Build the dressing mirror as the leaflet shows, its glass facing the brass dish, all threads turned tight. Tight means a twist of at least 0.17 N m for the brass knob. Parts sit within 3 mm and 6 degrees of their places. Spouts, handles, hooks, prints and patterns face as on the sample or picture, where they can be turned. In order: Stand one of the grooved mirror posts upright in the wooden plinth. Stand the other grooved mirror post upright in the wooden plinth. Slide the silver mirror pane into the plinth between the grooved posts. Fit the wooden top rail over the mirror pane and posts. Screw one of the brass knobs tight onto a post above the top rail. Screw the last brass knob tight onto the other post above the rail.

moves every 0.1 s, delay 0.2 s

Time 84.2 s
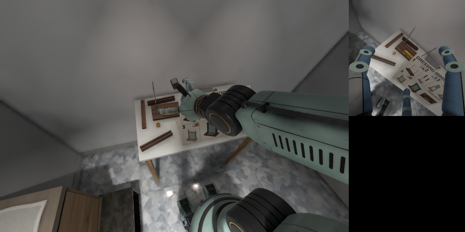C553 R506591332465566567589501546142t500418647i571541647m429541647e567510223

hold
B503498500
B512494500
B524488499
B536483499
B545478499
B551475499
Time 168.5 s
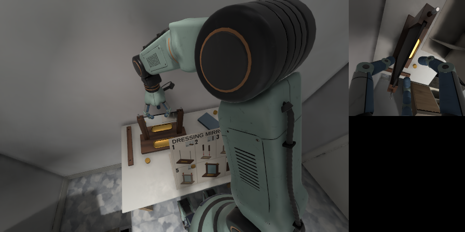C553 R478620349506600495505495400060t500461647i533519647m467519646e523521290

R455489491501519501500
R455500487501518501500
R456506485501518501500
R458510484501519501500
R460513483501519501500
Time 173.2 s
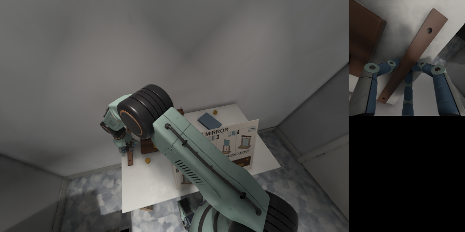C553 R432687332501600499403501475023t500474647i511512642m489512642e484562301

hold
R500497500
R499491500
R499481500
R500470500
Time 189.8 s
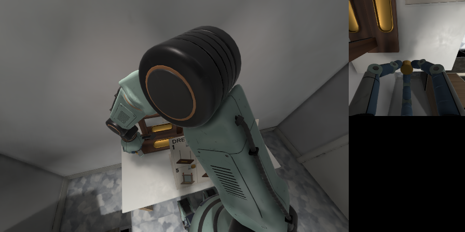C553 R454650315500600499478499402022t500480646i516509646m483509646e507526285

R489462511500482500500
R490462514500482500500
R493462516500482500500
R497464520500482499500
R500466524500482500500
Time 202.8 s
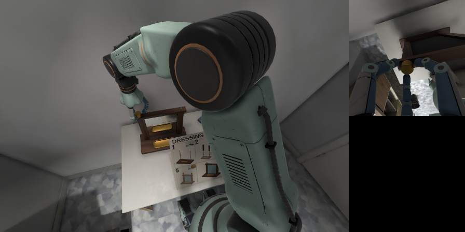C553 R458622345500600499586499450040t500472647i524514646m476514646e515525291

R500500500500445500500
R501500500500445500500
R501500500500444500500
R500500500500445500500
R500500500500444500500
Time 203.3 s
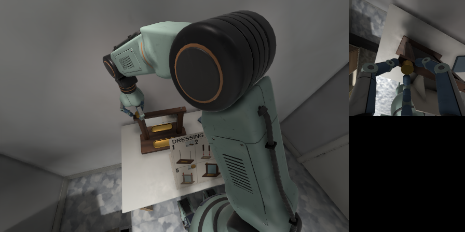C553 R458622345500600499590500544041t500472647i524514646m476514646e515525290

R500500500500444500500
R500500500500444500500
R500500500500445500500
R500500500500444499500
R500500500500444499500
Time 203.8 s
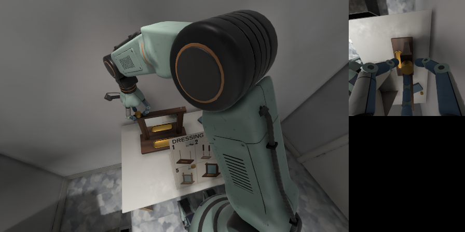C553 R458622345500600499507501600041t500472647i524514646m476514646e515525290

R500500500499444500500
R500500500499444500500
R500500500500445500500
R500500500500444500500
R500500500500444500500
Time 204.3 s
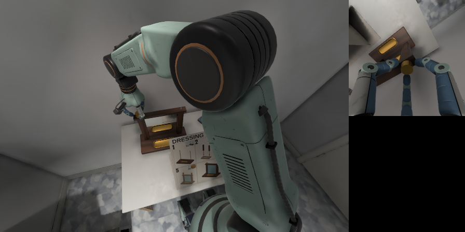C553 R458622345500600499423501564041t500472647i524514646m476514646e515525290

R500500500500444500500
R500500500500445500500
R500500500500445499500
R500500500500444499500
R500500500500443500500
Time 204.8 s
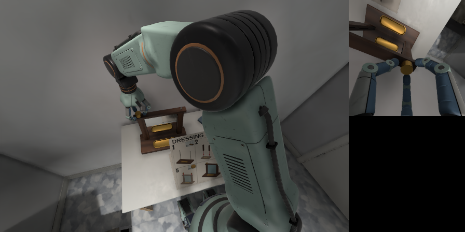C553 R458622345500600499406500467041t500472647i524514646m476514646e515525290

R500500500500445500500
R500500500500444500500
R500500500500443500500
R500500500500444500500t500508500i493496500m507497500
R500500500500445500500t500512500i490494500m510495500
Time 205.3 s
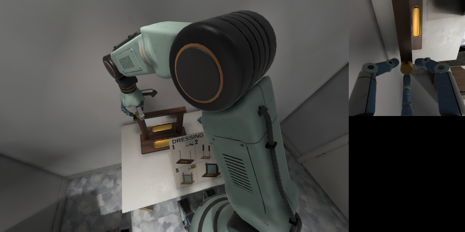C553 R458622345500600499483499402041t500472647i524514646m476514646e515525290

R500500500500458500500t500512500i490494500m510494500
R500500500500499500500t500502499i497498499m502498499
R501501500500537500500t500504497i495496496m505498497
R500501500500553500500t500507495i491494494m509495494
R500500500500557500500t500508496
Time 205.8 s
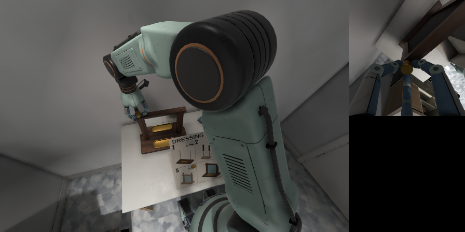C553 R458622345500600499532499405024t500480647i518510647m483510647e515525290

R500500500500556500500i491496496
R501499500500557500500m507495497
R501499500500556500500
R500499499500556500500i491495496m507494496
R500500499500556500500
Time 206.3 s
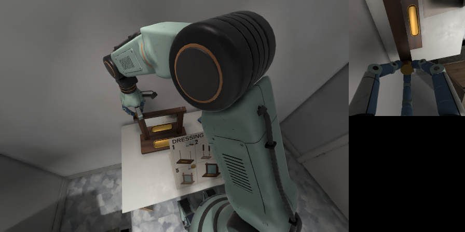C553 R458622345500600499434499425023t500481646i517510646m484510646e515525291

R500500500500557500500
R501499500500556500500
R501499500500556500500
R500500500500557500500
R500500500500556500500
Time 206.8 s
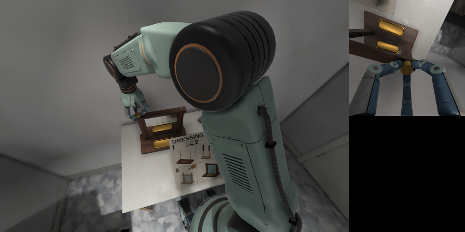C553 R458622345500600499402501519022t500481646i517510646m484510645e515525291

R501499499500557500500
R501499499500557500500
R500500500500556500500
R500500500501556500500
R501499500501555500500
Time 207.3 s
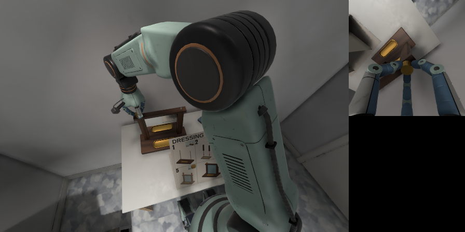C553 R458623345500600499468501595022t500481646i517510646m484510645e515525291

R500500499500557500500
R500500500500556500500
R501499500500556500500
R500500499500556500500
R500500500500556500500
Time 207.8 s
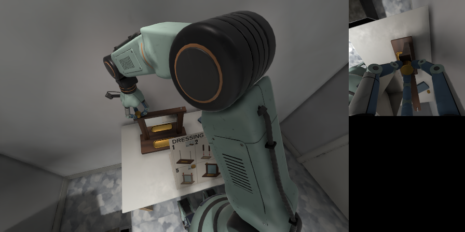C553 R458623345501600499573500568022t500481646i517510646m484510645e515525291

R500499500500555500500
R500500499500556500500t500504498i494497497m504496498
R500500500501556500500t500501500i499499500m501499500
R500500500501550500500t500499500i501501500m499501500
R500500500500528500500t500497500i503502500m497502500
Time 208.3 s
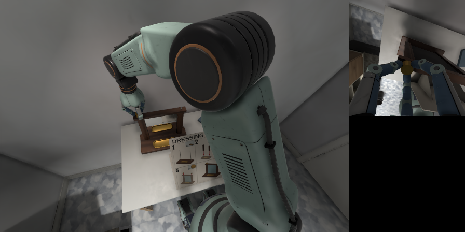C553 R458623345500600499598499481023t500480646i517510646m484510645e515525291

Rt500494500i505504500m495503500
R501500500500501500500t500493500i506504500m494503500
Rt500495500m495502500
Ri502501500m497501501
R499500500500493500500
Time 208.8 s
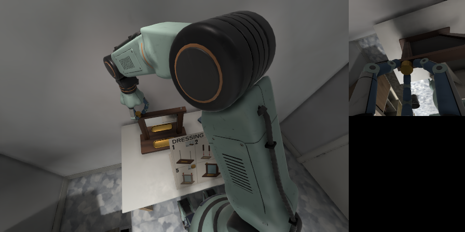C553 R458623345500600499586499448037t500473646i523513646m478513646e515525290

R499500500500472500500
R500500500500453500500
R500500500500445500500
R500500500500444500500
R500500500500443500500
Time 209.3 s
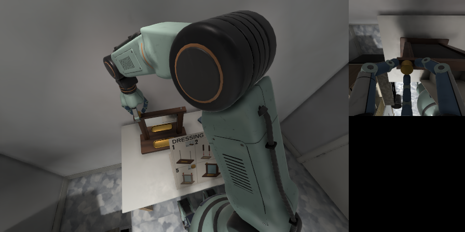C553 R458623345500600499600500493040t500472646i524514646m476514647e515525290

R500499500500444500500
R500499500500445500500
R500500500499444500500
R500500500499444499500
R500500501500444500500
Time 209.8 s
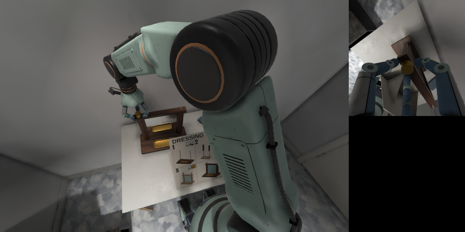C553 R458622345500600499555501583040t500472646i524514646m476514647e515525290

R500500500500444500500
R501500500500444500500
R500500500500443500500
R500500500500444500500
R500500500500443500500
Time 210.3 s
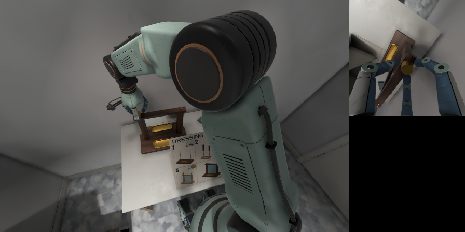C553 R458622345500600499456501590040t500472646i524514646m476514647e515525290

R500500500500444500500
R500500500500445500500
R500500500500444499500
R500500500500444499500
R500500500500444500500
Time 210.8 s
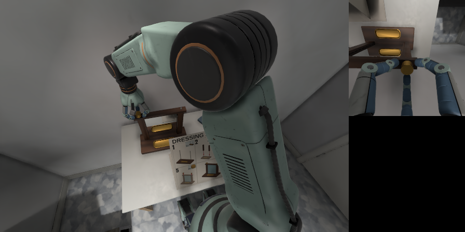C553 R458622345500600499400500507040t500472646i524514646m476514647e515525290

R500500500500444500500
R500499500500444500500
R500500500500444500500
R500500500500444500500
R500500500500444500500
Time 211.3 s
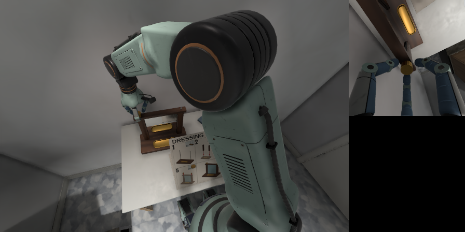C553 R458622345500600499444499417040t500472646i524514646m476514647e515525290

R500500500500444500500t500507500i494496500m507496500
R500500500500443500500t500511500i490494500m510494500
R500500500500459500500t500511500i490494500m510494500
R500500500500499500500t500504501i496498500m505497500
R500500500500537500500t500501499i499499499m503499498
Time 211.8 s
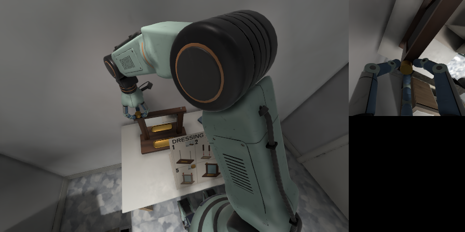C553 R458622345500600499541499409025t500479646i518510647m483510647e515525290

R500500500500554500500t500505497i494497497m507496496
R500501500500557500500t500508496i490495495m510493494
R500500500500556500500t500509496i489495495m511491494
R500500500500557500500m510490494
R500500500500555500500
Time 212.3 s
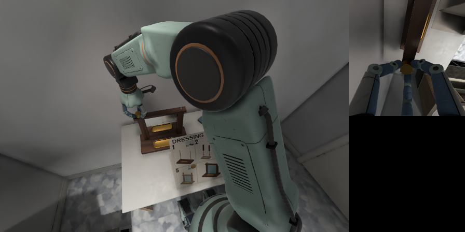C553 R458622345500600499470499405022t500480646i516509646m485511647e515525290

R500500500500555500500
R501500500500556500500
R501500500500556500500
R501500500500557500500
R501500500500556500500
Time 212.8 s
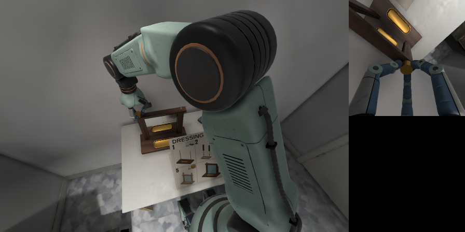C553 R458622345500600499403500477022t500481646i516509646m484511647e515525290

R501500500500557500500m509489494
R501500500500556500500
R501500500500556500500
R501500500500556500500
R501500499500556500500
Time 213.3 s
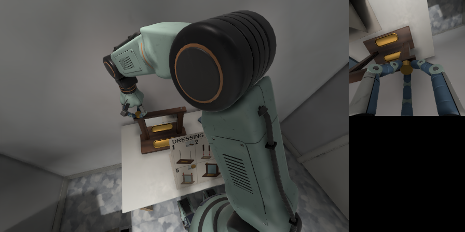C553 R458622345501600499432501573022t500481646i516509646m484510647e515525290

R501500499500557500500
R501500499500556500500
R501500499500556500500
R501500499500556500500
R501500499500556500500
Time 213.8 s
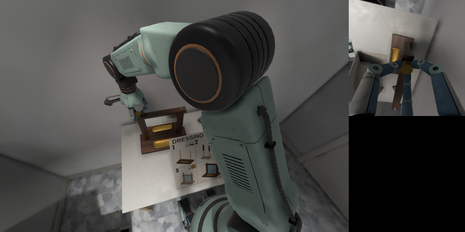C553 R458623345501600499529501596022t500481646i516509646m484510647e515525291

R501500499500557500500
R500500499500556500500i490496495m509488494
R500500499500556500500
R500500499501556500500t500505498i493498497m506493497
R500500499501557500500t500501499i499499499m502499499
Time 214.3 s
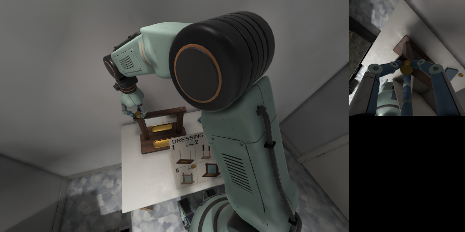C553 R458623345501600499597500524022t500480646i516509646m484510647e515525291

R500500499500550500500t500499500i502501500m499501500
R500500499500529500500t500497500i503502500m497502500
R500500500500509500500t500494500i506504500m493503500
Rt500492500i507505500m492503500
Rt500496500i505503500m494502500
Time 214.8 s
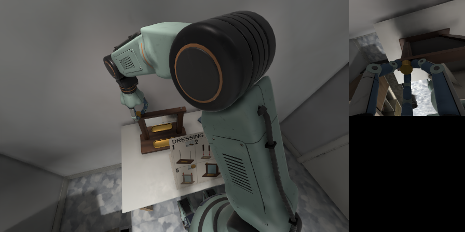C553 R458623345501600499586499449027t500477646i518510646m482512647e515525290

Rm497501500
R500500500500489500500
R500500500500467500500
R500500500500451500500
R499500500500445500500
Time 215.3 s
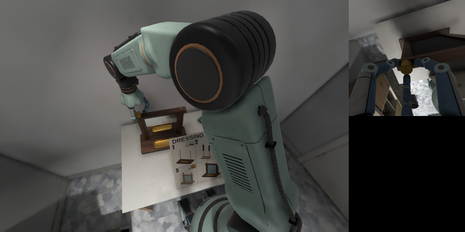C553 R458623345501600499595499468040t500472646i524514646m475514647e515525291

R499500500500444500500
R500500500500444500500
R500500500499444500500
R500500500499443500500
R500500500500444500500
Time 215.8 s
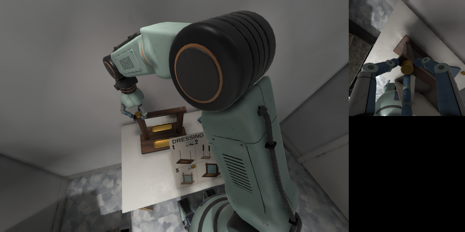C553 R458623345501600499582500557040t500472646i524514646m475514647e515525291

R500500500500444500500
R500500500500444500500
R500500500500445500500
R500500500500445500500
R500500500500444500500
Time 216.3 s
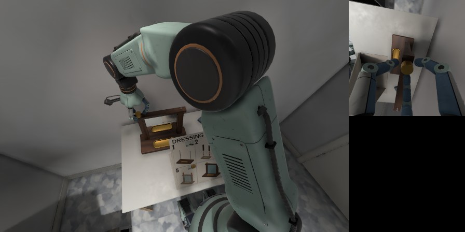C553 R458623345500600499481501598040t500472646i524514646m475514647e515525290

R500500500500444500500
R500500500500444500500
R500500500500444499500
R500500500500443499500
R499500500499443500500
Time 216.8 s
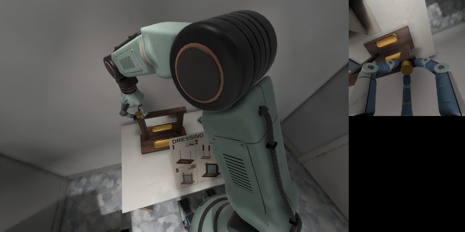C553 R458623345500600499410500543040t500472646i524514646m475514647e515525290

R500500500499444500500
R500500500500444500500
R500500500500444500500
R500500500500444500500
R500500500500445500500
